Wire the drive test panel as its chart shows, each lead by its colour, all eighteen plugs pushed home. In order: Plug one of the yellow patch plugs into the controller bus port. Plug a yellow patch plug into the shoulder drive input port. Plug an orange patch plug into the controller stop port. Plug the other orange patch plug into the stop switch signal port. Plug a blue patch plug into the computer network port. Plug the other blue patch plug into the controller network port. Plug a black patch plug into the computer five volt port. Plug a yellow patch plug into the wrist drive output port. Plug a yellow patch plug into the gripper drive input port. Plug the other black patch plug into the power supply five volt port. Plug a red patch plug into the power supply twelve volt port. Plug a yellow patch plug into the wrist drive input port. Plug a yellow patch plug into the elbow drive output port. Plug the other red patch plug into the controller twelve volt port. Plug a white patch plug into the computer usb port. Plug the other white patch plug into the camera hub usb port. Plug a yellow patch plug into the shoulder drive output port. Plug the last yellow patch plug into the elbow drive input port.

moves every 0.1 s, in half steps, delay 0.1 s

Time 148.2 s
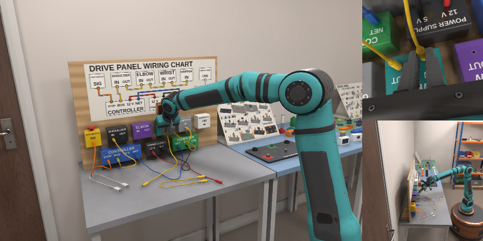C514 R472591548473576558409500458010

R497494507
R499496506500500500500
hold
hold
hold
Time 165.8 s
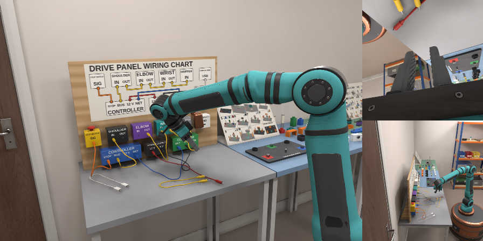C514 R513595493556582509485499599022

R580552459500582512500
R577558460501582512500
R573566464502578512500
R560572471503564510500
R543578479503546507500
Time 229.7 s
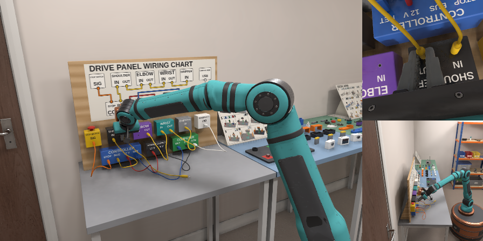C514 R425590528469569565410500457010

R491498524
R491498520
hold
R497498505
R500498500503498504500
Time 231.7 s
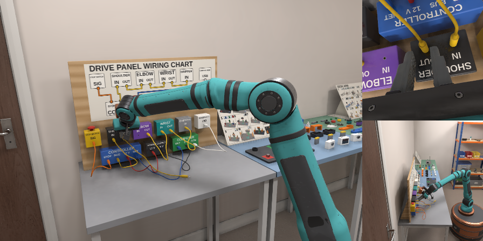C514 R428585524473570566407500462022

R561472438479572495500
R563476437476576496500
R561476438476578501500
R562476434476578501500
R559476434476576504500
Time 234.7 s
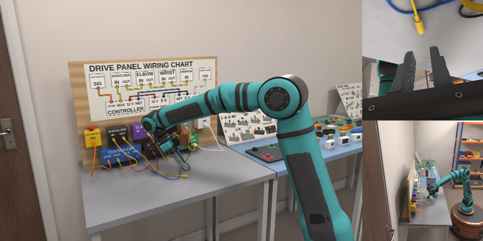C514 R497615498554584489520500598022

hold
hold
hold
hold
R502512498
R502526498
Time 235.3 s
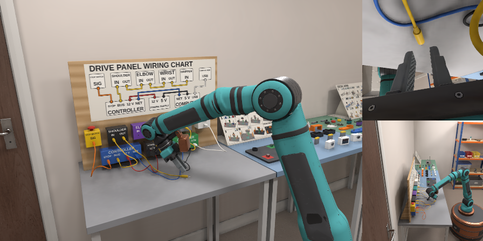C514 R498620498557581487521500598022

R502540498
R502540498
R502528498
hold
hold
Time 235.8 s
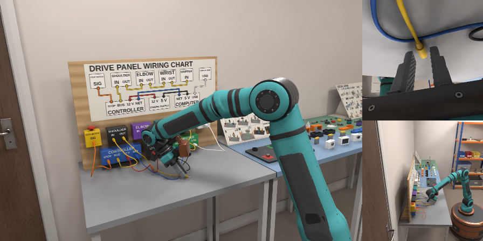C514 R498627498558581487521500598022

hold
R502498500500500500478
hold
hold
hold
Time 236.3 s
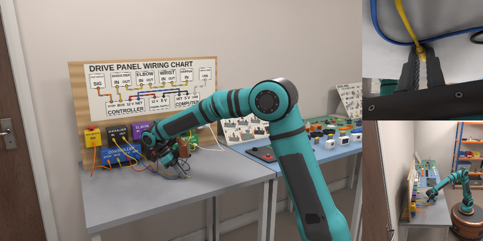C514 R498628498557581487521500598011

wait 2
R502476498
R502450498500496500500
R495418497500482500500
R489400496500466500500
R480404494502444500500
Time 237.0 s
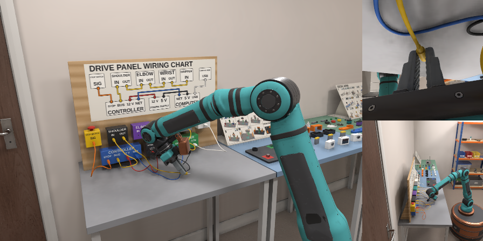C514 R497622498558581489519500598010

R473418492502428500500
R467432490502416500500
R462438489500412500500
R462444486500412500500
R461446483499412502500
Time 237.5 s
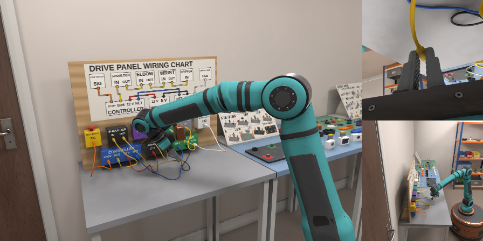C514 R492606496557581516472500596010

R462448482501412503500
R460450482501412503500
R458452486502412501500
R452456490501410501500
R448458499501410502500
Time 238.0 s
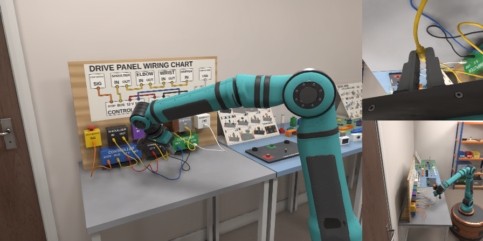C514 R483597493537581545422501563010

R440462507501410502500
R432464525501412502500
R422466546501412502500
R411468576501418504500
R405472601500426504500
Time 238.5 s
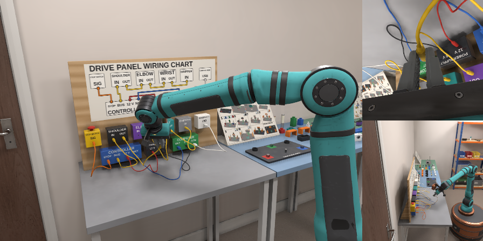C514 R471589496505581558400501507010

R406480616500436504500
R412486618500448502500
R430496604501462502500
R445504587501474503500
R460512572
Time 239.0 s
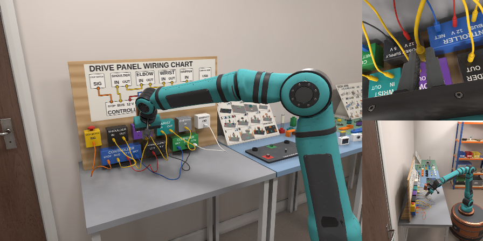C514 R453586517480582554407501464010

R467516564501492503500
R474520558
R479518552
R487514534
hold
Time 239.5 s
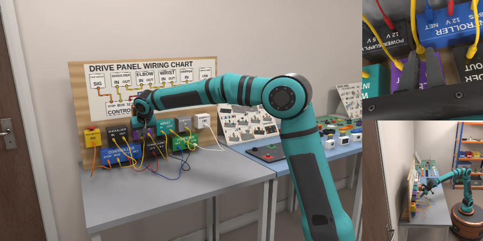C514 R445590530476581553409500458010

hold
R502496501
hold
hold
hold
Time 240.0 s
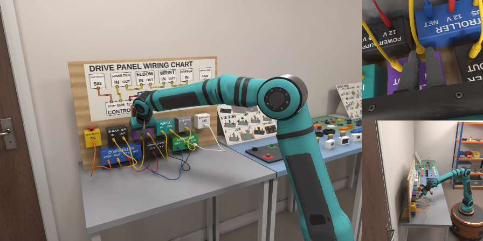C514 R444591532475581553409500458010

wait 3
R500494504
R497494512
R495494515
R493496515
R495496511
R496496509
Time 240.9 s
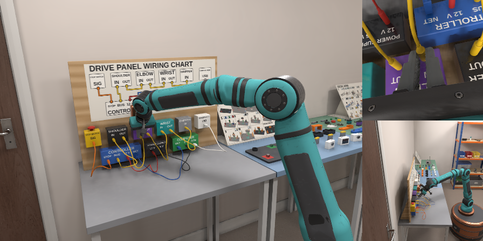C514 R443590535476581553409500458010

hold
hold
R502496501
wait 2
R498496508
R495496515
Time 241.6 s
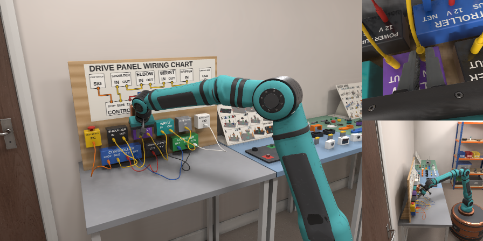C514 R443590536476581553409500458010

R492496523
R492496523
R493496519
hold
R499496506
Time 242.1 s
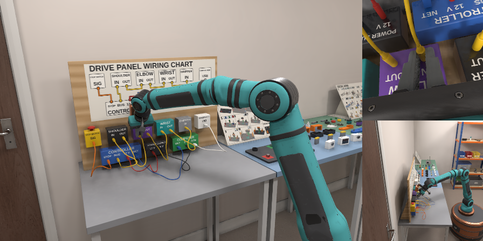C514 R442590538476582552409500458010

R500496500
R502496496
hold
R503496497
hold
hold
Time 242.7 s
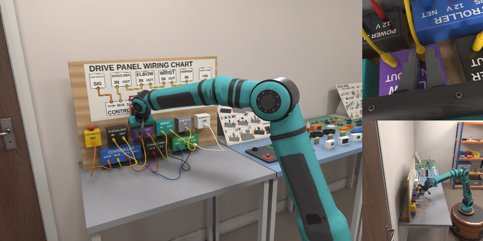C514 R442590538475581553409500458010

R503496497500500500514
R503496497500500500512
hold
hold
R504488491
R511478481
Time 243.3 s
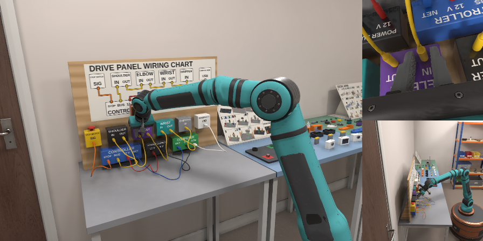C514 R442590538475581553409500458022

R524460463502500501538
R541446444505500503500
R560438433513500506500
R576438427520500509500
R587444426524500511500
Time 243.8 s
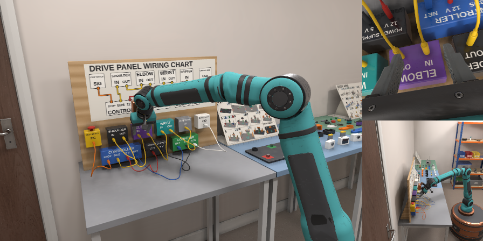C514 R447584531474579555409500458060

R594448427527500513500
R595448427527500513500
R595448427529500513500
R595448427529500513500
R593450428529500513500
